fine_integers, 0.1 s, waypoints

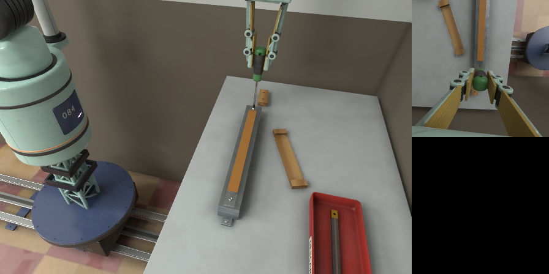R 764 98 219, 0 0 -100, -100 9 0, 32. Camera 815 -641 600, -20 70 -68, 96 27 -1
76440,9789,21913,21146,-23198,66,3175

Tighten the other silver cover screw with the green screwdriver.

76423,9939,21710,12611,-28759,26,10
